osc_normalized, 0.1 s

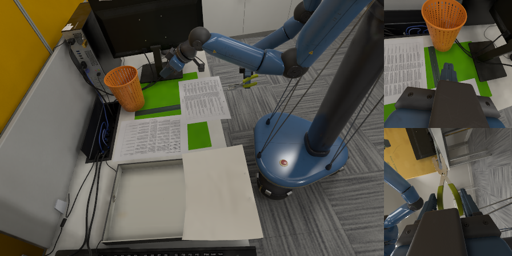R 327 -27 743, 7 100 -1, -5 0 -100, 60. L 675 150 921, 73 -9 -68, -12 -99 0, 0. Base. Camera 402 849 1436, 18 -62 -76, -98 -14 -11

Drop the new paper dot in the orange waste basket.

[0.000, 0.000, 0.000, 0.000, 0.000, 0.000, -0.25, 0.141, 0.031, 0.045, 0.006, -0.023, 0.005, 1.00, 0.000, 0.000, 0.000]
